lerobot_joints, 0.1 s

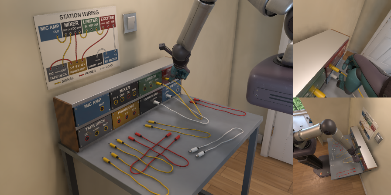R joints 18 66 5 87 70 -29 -5, 641 -219 133, 40 7 -91, 15 -99 -1, 7, tips 18 31 106, 18 63 108, 6 43 73, -10 40 66, -22 39 58. Torso joints 849. Base. Camera -76 785 594, 61 -68 -41, -76 -65 -3
{"j1.pos": 18.1, "j2.pos": 65.9, "j3.pos": 4.5, "j4.pos": 86.7, "j5.pos": 70.2, "j6.pos": -28.9, "j7.pos": -5.3, "grip.pos": 7, "thumb_x.pos": 17.6, "thumb_y.pos": 31.4, "thumb_z.pos": 106.3, "index_x.pos": 17.7, "index_y.pos": 62.7, "index_z.pos": 108.3, "middle_x.pos": 6.0, "middle_y.pos": 43.1, "middle_z.pos": 73.3, "ring_x.pos": -9.6, "ring_y.pos": 40.1, "ring_z.pos": 65.9, "little_x.pos": -21.6, "little_y.pos": 39.3, "little_z.pos": 58.1, "t1.pos": 849.1, "forward.pos": 0.0, "left.pos": 0.0, "turn_left.pos": 0.0}

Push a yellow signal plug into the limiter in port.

{"j1.pos": 17.6, "j2.pos": 61.0, "j3.pos": 5.6, "j4.pos": 94.8, "j5.pos": 64.5, "j6.pos": -30.8, "j7.pos": 0.8, "grip.pos": 6, "thumb_x.pos": 17.5, "thumb_y.pos": 30.9, "thumb_z.pos": 106.7, "index_x.pos": 17.7, "index_y.pos": 61.5, "index_z.pos": 108.0, "middle_x.pos": 6.0, "middle_y.pos": 43.6, "middle_z.pos": 74.7, "ring_x.pos": -9.6, "ring_y.pos": 40.2, "ring_z.pos": 65.4, "little_x.pos": -21.5, "little_y.pos": 39.3, "little_z.pos": 59.0, "t1.pos": 849.1, "forward.pos": 0.1, "left.pos": 0.0, "turn_left.pos": 0.0}
